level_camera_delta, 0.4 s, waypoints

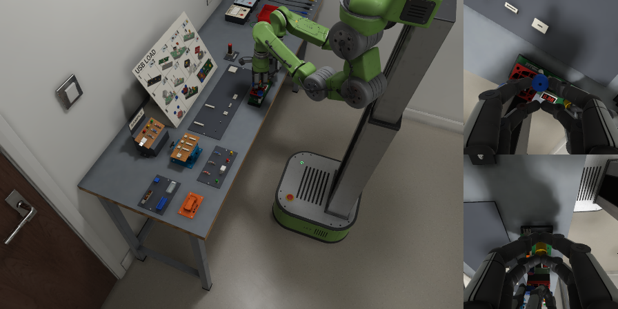R 161 1093 1227, -15 94 -32, 92 1 -40, 0, tips 18 -7 146, 18 6 146, -18 5 145, -18 -8 145. L 112 1064 1144, 0 100 0, -8 0 100, 21, tips 19 18 146, 18 -20 147, -18 -7 143, -18 8 143. Base. Camera 1997, 0 81 58, 100 1 0

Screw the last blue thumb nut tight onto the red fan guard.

R502509500501500498500t500503499i500496498m500497500r500503500 L492500512500405500510t500506500i500495499m500489502r500511502 B500500500
